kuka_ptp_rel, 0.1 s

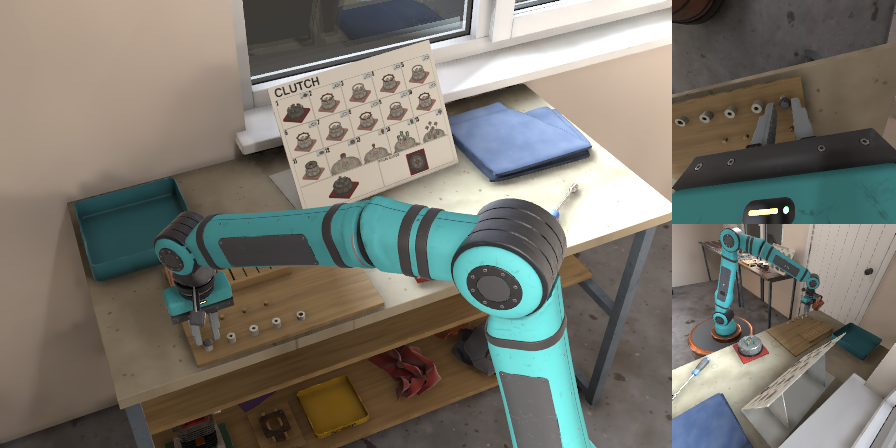R joints -20 11 102 0 67 39, 700 235 51, -1 0 -100, 33 95 -1, 22. Camera -161 671 1103, 57 -50 -65, -68 -74 -2

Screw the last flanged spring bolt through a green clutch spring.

PTP_REL {A1 0.00, A2 0.11, A3 0.19, A4 0.00, A5 -0.30, A6 0.00}
